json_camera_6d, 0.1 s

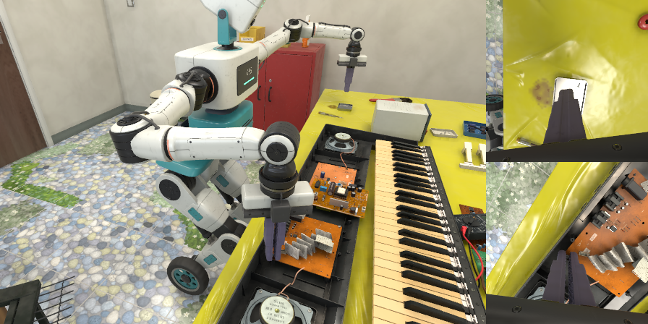R 64 193 623, 0 87 50, 100 -5 8, 6. L 530 -372 1498, 0 87 50, 99 6 -10, 0. Base. Camera 516, 0 -87 -50
{"right": {"position": [0.064, 0.193, 0.623], "rotation": [-0.091, -0.494, 0.865, 0.996, -0.048, 0.077], "gripper": 0.006}, "left": {"position": [0.530, -0.372, 1.498], "rotation": [0.111, -0.494, 0.862, 0.994, 0.056, -0.095], "gripper": 0.000}, "base": [0.000, 0.000, 0.000]}

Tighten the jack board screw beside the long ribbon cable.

{"right": {"position": [0.063, 0.192, 0.624], "rotation": [0.346, -0.470, 0.812, 0.938, 0.170, -0.301], "gripper": 0.006}, "left": {"position": [0.530, -0.372, 1.498], "rotation": [0.111, -0.494, 0.863, 0.994, 0.056, -0.095], "gripper": 0.000}, "base": [0.000, 0.000, 0.000]}
